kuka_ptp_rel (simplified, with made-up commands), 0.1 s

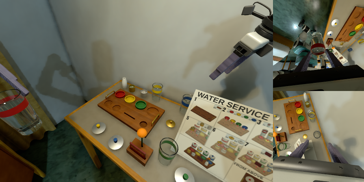R joints 81 75 -47 94 89 -103 1, 476 -458 320, 35 10 -93, 28 -96 0, 87. L joints 104 48 -82 67 134 -115 93, 444 246 352, -36 -52 -78, 82 -57 -1, 67. Torso joints 348. Base. Head -14 38. Camera 154 -21 550, 77 -19 -61, -24 -97 0

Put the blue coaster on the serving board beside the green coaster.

L: GRIP(56.6)
SET_base({forward 0.0, left 0.0, turn_left -3.39})
